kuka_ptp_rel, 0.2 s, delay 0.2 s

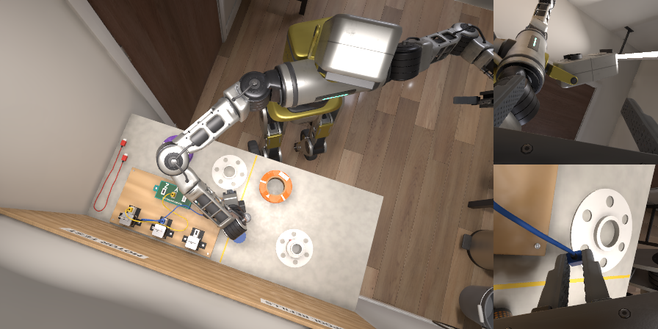R joints 91 65 -121 99 -75 90 122, 287 -360 54, -58 1 -82, -82 5 58, 16. L joints 135 118 -117 105 2 102 -140, 213 363 413, -11 -97 23, 33 19 93, 110. Torso joints 472. Base. Camera 423 -321 1187, -20 4 -98, 21 98 -1

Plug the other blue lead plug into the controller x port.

R: PTP_REL {A1 3.37, A2 1.89, A3 -1.64, A4 3.56, A5 -8.57, A6 5.01, A7 9.39}
R: GRIP(0.0)
